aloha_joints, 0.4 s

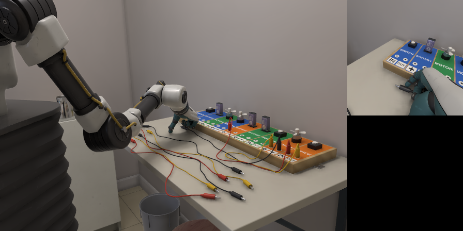R joints 18 15 84 18 -56 37, 584 -304 875, 24 42 -87, 87 -50 0, 48, tips 16 4 123, 15 90 125, 6 44 75, -10 40 66, -21 39 60. Torso joints 412. Base. Camera -509 -701 1261, 90 34 -28, 34 -94 -5
[0.313, 0.259, 1.473, 0.317, -0.982, 0.653, 0.50, 0.016, 0.004, 0.123, 0.015, 0.090, 0.125, 0.006, 0.044, 0.075, -0.010, 0.040, 0.066, -0.021, 0.039, 0.060, 0.412, 0.000, 0.000, 0.000]

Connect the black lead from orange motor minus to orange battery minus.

[0.301, 0.259, 1.485, 0.315, -0.981, 0.655, 0.52, 0.016, 0.003, 0.124, 0.014, 0.091, 0.126, 0.006, 0.044, 0.075, -0.010, 0.040, 0.066, -0.021, 0.039, 0.060, 0.412, 0.000, 0.000, 0.000]
